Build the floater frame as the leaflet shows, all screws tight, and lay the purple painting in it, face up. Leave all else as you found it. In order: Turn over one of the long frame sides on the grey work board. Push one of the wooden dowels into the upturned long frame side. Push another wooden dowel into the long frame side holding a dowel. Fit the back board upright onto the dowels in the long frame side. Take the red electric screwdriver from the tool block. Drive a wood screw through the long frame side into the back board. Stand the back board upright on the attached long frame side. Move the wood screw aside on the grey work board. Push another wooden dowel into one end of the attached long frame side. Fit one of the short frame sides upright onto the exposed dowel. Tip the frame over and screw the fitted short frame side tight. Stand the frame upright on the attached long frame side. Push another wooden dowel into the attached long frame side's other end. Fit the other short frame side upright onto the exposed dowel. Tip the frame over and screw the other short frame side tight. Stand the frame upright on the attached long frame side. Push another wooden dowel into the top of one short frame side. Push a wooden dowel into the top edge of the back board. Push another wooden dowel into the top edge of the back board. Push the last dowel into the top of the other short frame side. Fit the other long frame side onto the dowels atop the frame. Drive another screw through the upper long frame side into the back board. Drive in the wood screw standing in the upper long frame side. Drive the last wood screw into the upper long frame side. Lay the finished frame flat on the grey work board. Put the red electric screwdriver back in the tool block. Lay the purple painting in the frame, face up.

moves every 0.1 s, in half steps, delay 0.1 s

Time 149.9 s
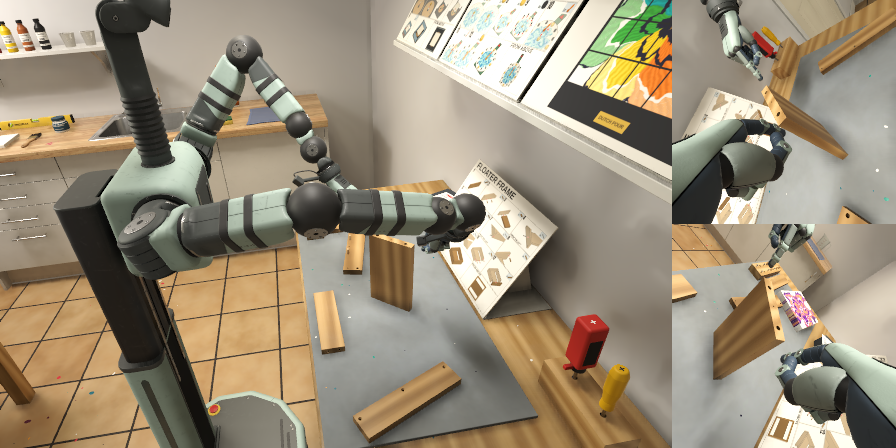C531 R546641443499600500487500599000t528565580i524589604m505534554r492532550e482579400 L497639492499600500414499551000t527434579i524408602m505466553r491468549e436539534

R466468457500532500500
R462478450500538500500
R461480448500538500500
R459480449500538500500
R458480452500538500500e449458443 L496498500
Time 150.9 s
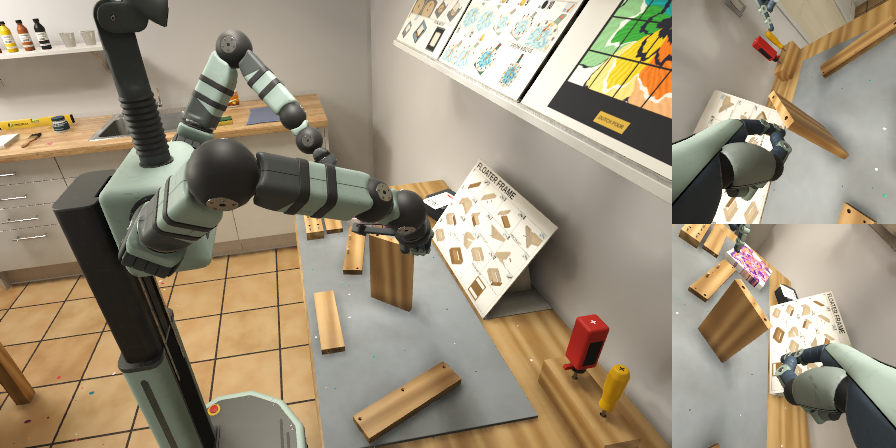C531 R527626419500600500548500588000t528565580i524589604m505534554r492532550e456550372 L496635493499600500414499551000t527434579i524408602m505466553r491468549e432537535

R461480453500536500500
R466482462498530501500
R475486470498524501500
R487492484
R494496497500504500500
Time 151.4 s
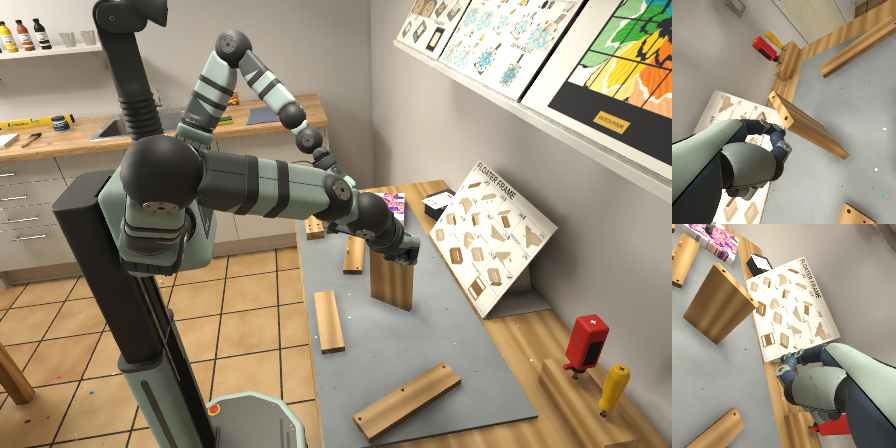C531 R519622408500600500572500570000t528565580i524589604m505534554r492532550e442545364 L496635493499600500414499551000t527434579i524408602m505466553r491468549e432537535

hold
hold
hold
hold
hold
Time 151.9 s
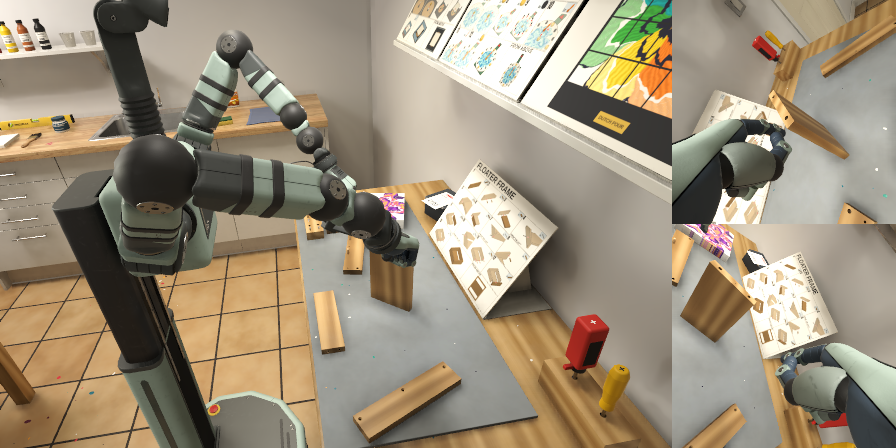C531 R518622407500600500573500568000t528565580i524589604m505534554r492532550e441545364 L496635493499600500414499551000t527434579i524408602m505466553r491468549e432537535

L496498502
hold
hold
B500500499
B500500490
B500500473
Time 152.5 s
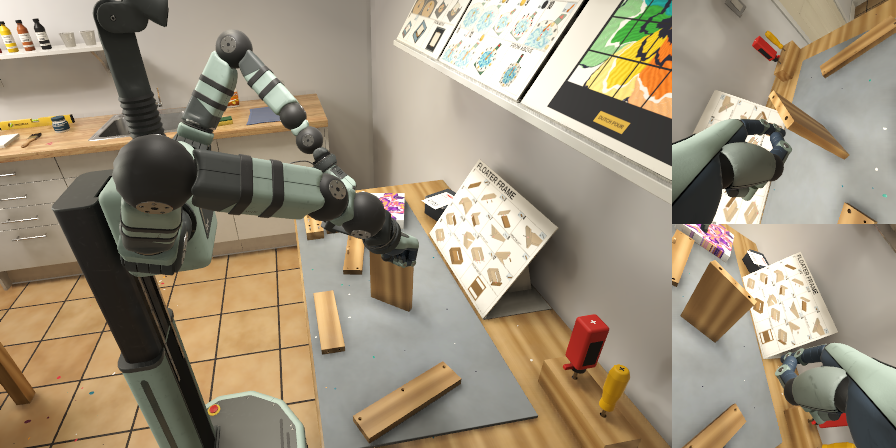C531 R518622407500600500573500568000t528565580i524589604m505534554r492532550e441545364 L496635493499600500414499552000t527434579i524408602m505466553r491468549e432537535

L497498499 B500500455
B500500443
B500500438
B500500439
B500500448
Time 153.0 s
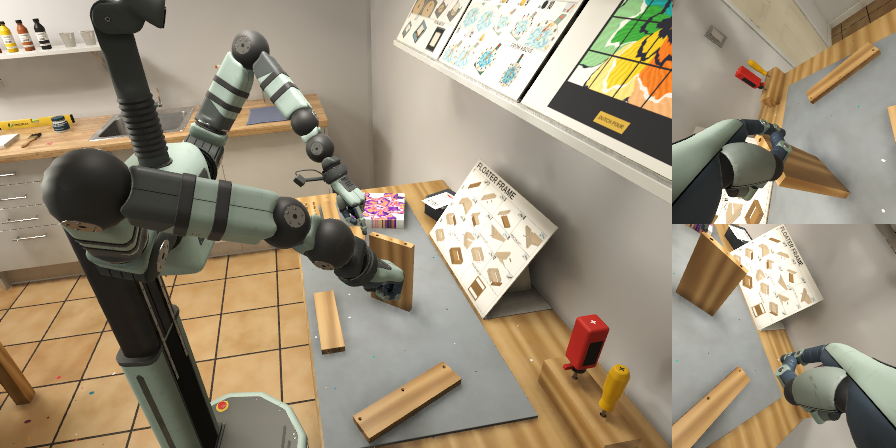C531 R507622384500600500584500554000t528565580i524589604m505534554r492532550e425545356 L501634472499600500425499566000t527434579i524408602m505466553r491468549e444537526

B500500462
R498498505 B500500480
hold
hold
hold
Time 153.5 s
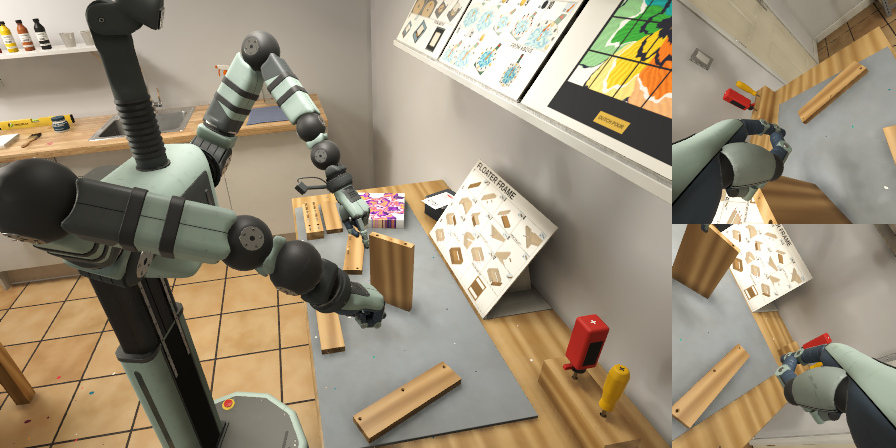C531 R500622373500600500589500546000t528565580i524589604m505534554r492532550e413545352 L501634461499600500432499573000t527434579i524408602m505466553r491468549e452537519

hold
hold
Lt500501501
Lt500510511i498500501m500501508r500501502
Lt496534525i496501502m500496528r500505516
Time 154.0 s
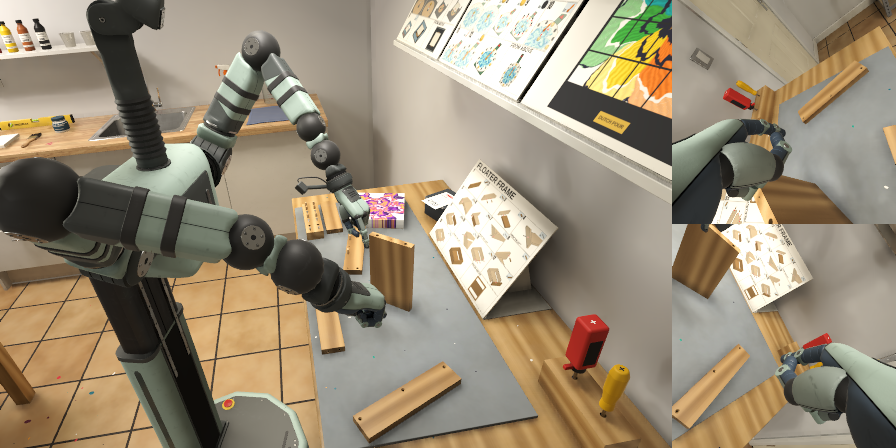C531 R500622373500600500589500546000t528565580i524589604m505534554r492532550e413545352 L501634462499600500432499573000t527435580i524408602m505466554r491468549e452537519

Lt490558525i495503502m499474546r499485545
Lt488564514i495504502m499445543r498455551
Lt489549502i497502501m499448525r498444536
Lm500468506r499457511
Lm500487499r500479499
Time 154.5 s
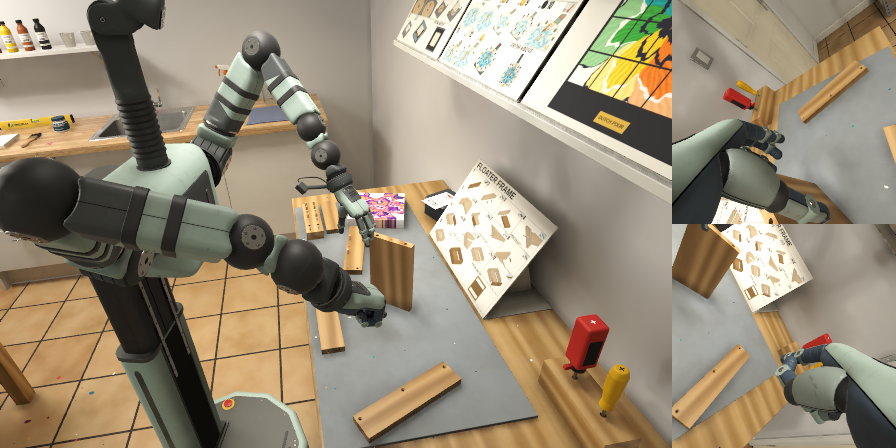C531 R500622373500600500589500546000t528565580i524589604m505534554r492532550e413545352 L501634462499600500432499573077t515504605i518411604m503418606r490427605e452537519

Lr500488498
L499496503500504500500t499495501i500502501m500502500r500499499
L499488503500512500500t499491501i500506501m500508500r500506499
L502484504500522500500t499488501i500509501m500511500r500511499
L512486505499532498500t500488500i500510500m500511500r500510500
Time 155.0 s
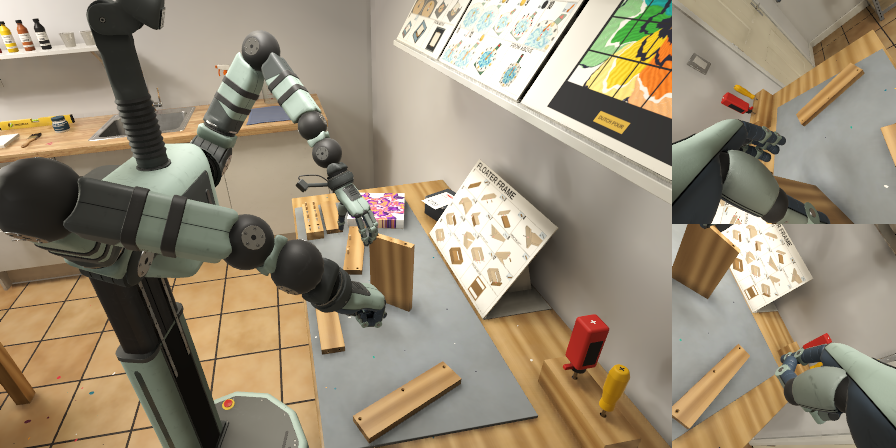C531 R500622373500600500589500546000t528565580i524589604m505534554r492532550e413545352 L502633462499600501436499577075t513504605i518416605m503417606r490418602e451537520

L521492509498536501500t500489500i500510500m500511500r500510500
L529496512498536501500t500495500i500510500m500510500r500505500
L531498511500538500500t500495500i500505500m500505500r500505500
L530500509499538498500t500496500i500504500m500504500r500504500
L528500510500538500500t500499500i500500499m500501500
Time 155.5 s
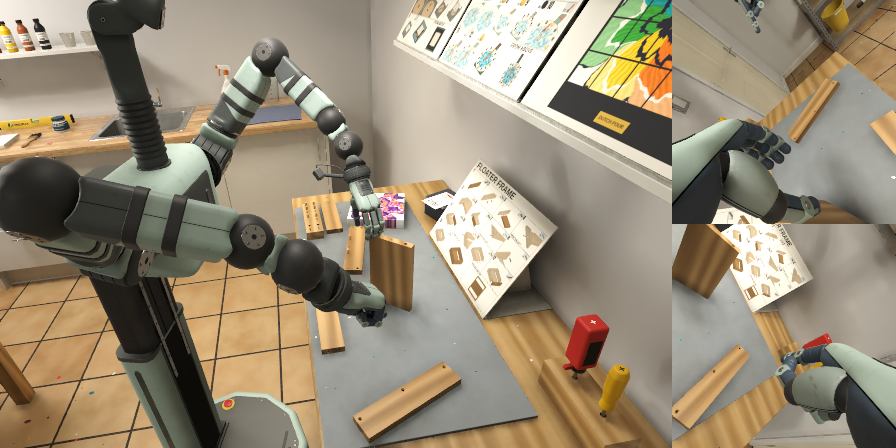C531 R500622373500600500589500546000t528565580i524589604m505534554r492532550e413545352 L508632464500600501464499593049t513492605i518429605m504430606r490429602e456541524

L526498511500536500500t500495500i500503500m500503500
L528498510500536500500t500499500i500502500m500501500
L528500510498536501500t500498499m500501499
L530500509498538501500t500501500i500501500
L530498509499538498500
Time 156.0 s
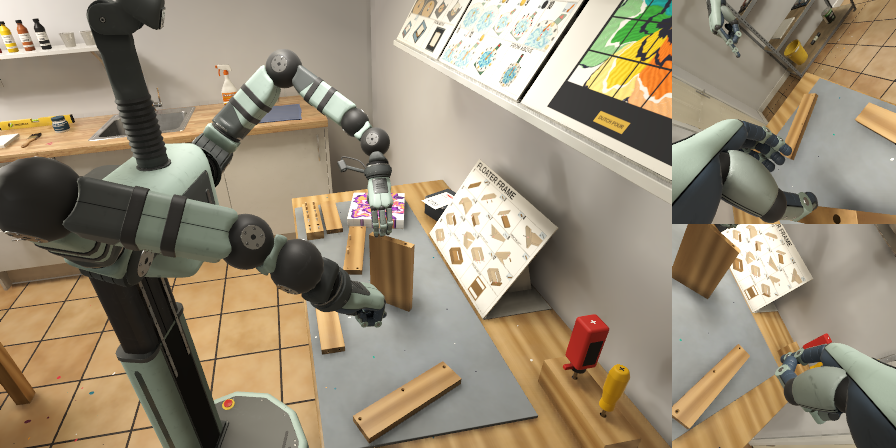C531 R500622373500600500589500546000t528565580i524589604m505534554r492532550e413545352 L516632466499600500497500600043t513488604i518432605m504433605r490432602e463548523

L530498509499538498500m500499500
L527498508500536500500
L527500508500536500500
L525504509500536500500
L520510507498538501500
